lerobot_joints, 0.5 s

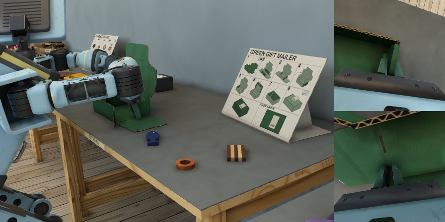R joints 133 32 -96 107 -100 82 -103, 547 -114 17, 28 1 -96, 1 100 1, 18. L joints 133 26 -97 87 117 -101 61, 487 131 24, -42 5 -91, 2 100 5, 11. Torso joints 260. Base. Camera -157 -1509 473, 50 82 -28, 84 -54 -6
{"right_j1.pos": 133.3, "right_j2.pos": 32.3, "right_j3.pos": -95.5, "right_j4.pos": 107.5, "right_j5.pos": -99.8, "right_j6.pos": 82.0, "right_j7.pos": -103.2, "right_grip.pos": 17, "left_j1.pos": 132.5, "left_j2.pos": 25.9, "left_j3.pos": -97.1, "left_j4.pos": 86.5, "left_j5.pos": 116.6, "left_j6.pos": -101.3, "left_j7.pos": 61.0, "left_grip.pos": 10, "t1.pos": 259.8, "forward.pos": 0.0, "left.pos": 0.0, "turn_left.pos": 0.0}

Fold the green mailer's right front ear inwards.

{"right_j1.pos": 138.9, "right_j2.pos": 32.2, "right_j3.pos": -89.4, "right_j4.pos": 104.2, "right_j5.pos": -85.8, "right_j6.pos": 91.4, "right_j7.pos": -107.0, "right_grip.pos": 0, "left_j1.pos": 129.8, "left_j2.pos": 24.0, "left_j3.pos": -98.4, "left_j4.pos": 81.7, "left_j5.pos": 119.1, "left_j6.pos": -103.9, "left_j7.pos": 59.6, "left_grip.pos": 5, "t1.pos": 259.4, "forward.pos": 0.0, "left.pos": 0.0, "turn_left.pos": 0.0}
